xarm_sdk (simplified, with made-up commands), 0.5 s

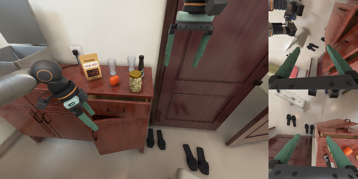R 475 -103 1130, 0 0 -100, 0 100 0, 80. L 361 205 922, 4 -32 -95, 83 54 -15, 80. Camera 125 10 1285, 77 9 -63, 12 -99 0
right.set_servo_cartesian([475.5, -102.8, 1129.8, 180.0, 0.1, 180.0])
right.set_gripper_position(850)
left.set_servo_cartesian([361.4, 204.8, 922.0, -171.1, 16.5, 125.3])
left.set_gripper_position(850)

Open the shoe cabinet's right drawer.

right.set_servo_cartesian([475.6, -102.9, 1129.6, 180.0, 0.0, 180.0])
left.set_servo_cartesian([346.3, 169.5, 916.1, -180.8, 10.0, 104.3])
